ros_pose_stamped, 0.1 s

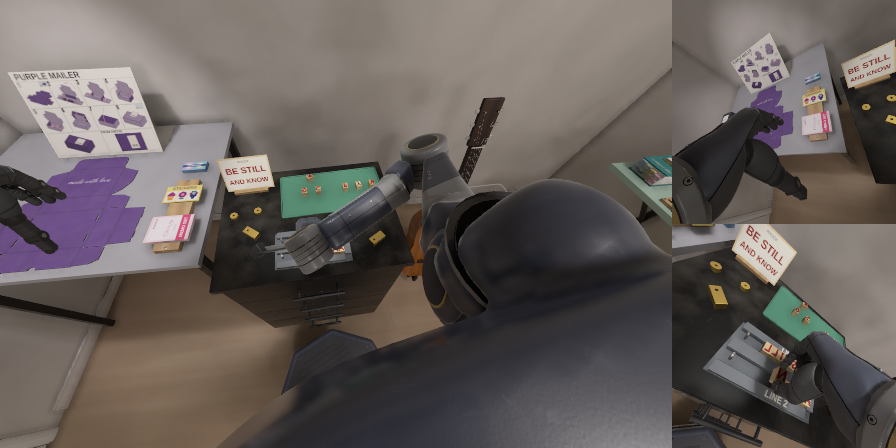R 380 -115 889, 0 0 -100, 92 -38 0, 10, tips 15 29 125, 15 64 126, 6 44 67, -9 41 60, -21 41 54. L 511 264 1141, 0 0 -100, -100 0 0, 96, tips 15 12 123, 21 -106 124, 4 -106 125, -13 -107 122, -28 -104 102. Base. Head -31 57. Camera 94 -35 1448, 47 -28 -84, -51 -86 0
right_pose: {position: {x: 0.3801, y: -0.1150, z: 0.8894}, orientation: {x: 0.832, y: 0.555, z: 0.001, w: 0.002}}
right_gripper: {position: 0.0098}
right_thumb: {thumb_x: 0.0147, thumb_y: 0.0290, thumb_z: 0.1248}
right_index: {index_x: 0.0150, index_y: 0.0635, index_z: 0.1260}
right_middle: {middle_x: 0.0064, middle_y: 0.0441, middle_z: 0.0670}
right_ring: {ring_x: -0.0094, ring_y: 0.0411, ring_z: 0.0596}
right_little: {little_x: -0.0212, little_y: 0.0409, little_z: 0.0536}
left_pose: {position: {x: 0.5112, y: 0.2643, z: 1.1414}, orientation: {x: 0.707, y: -0.707, z: -0.001, w: 0.001}}
left_gripper: {position: 0.0960}
left_thumb: {thumb_x: 0.0151, thumb_y: 0.0120, thumb_z: 0.1231}
left_index: {index_x: 0.0211, index_y: -0.1057, index_z: 0.1242}
left_middle: {middle_x: 0.0040, middle_y: -0.1062, middle_z: 0.1253}
left_ring: {ring_x: -0.0125, ring_y: -0.1069, ring_z: 0.1215}
left_little: {little_x: -0.0281, little_y: -0.1044, little_z: 0.1022}
base: {forward: 0.0000, left: 0.0000, turn_left: 0.000}
head: {pan: -0.534, tilt: 0.996}

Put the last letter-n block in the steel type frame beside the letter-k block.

right_pose: {position: {x: 0.3797, y: -0.1149, z: 0.8879}, orientation: {x: 0.832, y: 0.555, z: 0.000, w: 0.002}}
right_gripper: {position: 0.0000}
right_thumb: {thumb_x: 0.0151, thumb_y: 0.0377, thumb_z: 0.1229}
right_index: {index_x: 0.0162, index_y: 0.0551, index_z: 0.1239}
right_middle: {middle_x: 0.0063, middle_y: 0.0440, middle_z: 0.0669}
right_ring: {ring_x: -0.0095, ring_y: 0.0413, ring_z: 0.0596}
right_little: {little_x: -0.0208, little_y: 0.0409, little_z: 0.0534}
left_pose: {position: {x: 0.5109, y: 0.2643, z: 1.1413}, orientation: {x: 0.707, y: -0.707, z: -0.001, w: 0.001}}
base: {forward: 0.0000, left: 0.0002, turn_left: 0.000}
